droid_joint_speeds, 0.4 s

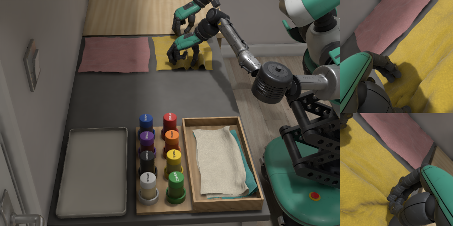R joints 130 69 -88 114 -103 69 -142, 618 -234 24, 5 1 -100, 98 18 5, 0, tips 16 44 122, 23 55 125, 6 53 124, -10 43 56, -22 42 51. L joints 127 21 -85 95 66 -79 62, 631 -49 19, 3 -1 -100, -97 25 -3, 50, tips 15 -15 124, 24 -79 125, 6 -80 125, -10 -41 66, -21 -39 59. Torso joints 36. Base. Camera 775 1293 863, -6 -78 -63, -100 6 1

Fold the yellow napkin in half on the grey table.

[0.00, 0.00, 0.00, -0.01, 0.00, 0.00, 0.00, 1.00, 0.000, 0.000, 0.000, 0.000, 0.000, 0.000, 0.000, 0.000, 0.000, 0.000, 0.000, 0.000, 0.000, 0.000, 0.000, -0.03, 0.01, -0.01, 0.01, -0.03, 0.02, 0.01, 0.48, -0.001, 0.002, 0.000, 0.000, 0.000, 0.000, 0.000, 0.000, 0.000, 0.000, 0.000, 0.000, 0.000, 0.000, 0.000, 0.000, 0.000, 0.000, 0.000]
